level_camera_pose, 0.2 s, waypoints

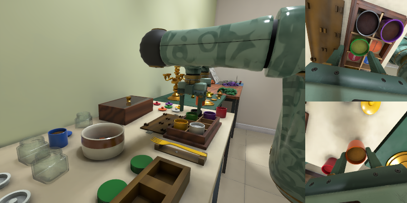R 294 182 920, 0 100 0, -22 0 98, 51. L 169 185 659, 0 100 0, 86 0 -51, 65. Base. Camera 265, 1 22 97, 100 -3 0
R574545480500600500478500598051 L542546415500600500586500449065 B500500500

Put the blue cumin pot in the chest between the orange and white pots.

R572537472500600500478500598041 L531544410502600502590499457072
